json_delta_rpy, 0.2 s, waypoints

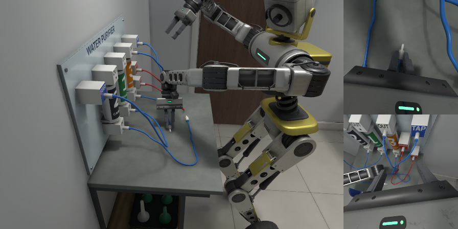R 454 -203 346, 65 16 -75, 24 -97 0, 82. L 480 40 16, 1 47 -88, 100 -3 0, 13. Base. Camera 556 849 616, -9 -83 -55, -100 10 1

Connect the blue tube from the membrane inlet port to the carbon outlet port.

{"right": {"position": {"x": 0.3, "y": 0.3, "z": 0.1}}, "left": {"position": {"x": 0.0, "y": 0.0, "z": 6.4}, "grip": 0.00}, "base": {"forward": 0.2, "left": 0.0, "turn_left": 0.0}}
